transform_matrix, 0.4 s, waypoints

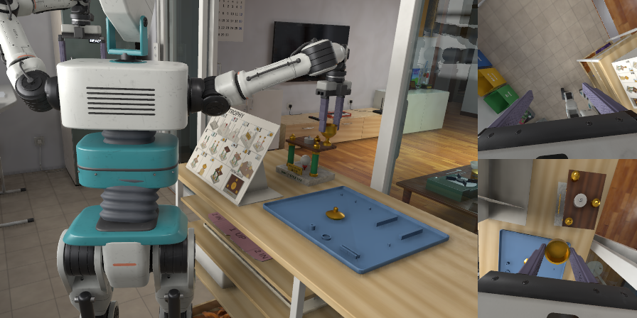R 248 -666 241, 0 0 -100, 48 -88 -1, 59. L 476 223 382, 0 0 -100, 0 -100 0, 128. Base. Camera -1092 -178 567, 94 -12 -32, -11 -99 5
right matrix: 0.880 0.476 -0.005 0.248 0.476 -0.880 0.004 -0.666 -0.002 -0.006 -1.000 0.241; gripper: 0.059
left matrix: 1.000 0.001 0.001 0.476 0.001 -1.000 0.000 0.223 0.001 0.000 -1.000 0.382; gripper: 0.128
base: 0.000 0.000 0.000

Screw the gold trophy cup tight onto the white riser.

right matrix: 0.601 0.799 0.004 0.345 0.799 -0.601 0.004 -0.651 0.005 0.001 -1.000 0.251; gripper: 0.055
left matrix: 1.000 0.001 0.000 0.476 0.001 -1.000 -0.001 0.223 0.000 0.001 -1.000 0.382
